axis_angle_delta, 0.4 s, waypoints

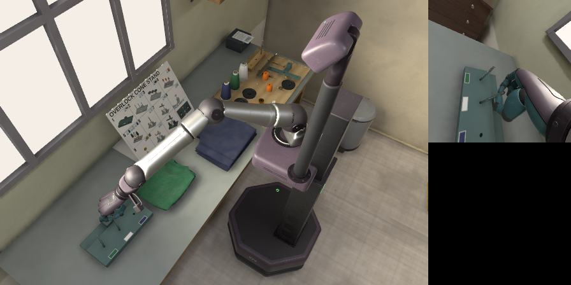R 456 670 127, 6 6 -100, 50 86 8, 0, tips 18 36 106, 19 54 108, 7 45 63, -10 43 55, -22 42 51. Base. Camera -175 949 1363, 33 -51 -79, -84 -55 1

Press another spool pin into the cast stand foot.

position: 0.1 0.0 -1.0; thumb: 0.1 0.6 -0.3; index: 0.1 -0.7 -0.5; middle: 0.0 0.0 0.0; ring: 0.0 0.0 0.0; little: 0.0 0.0 0.0
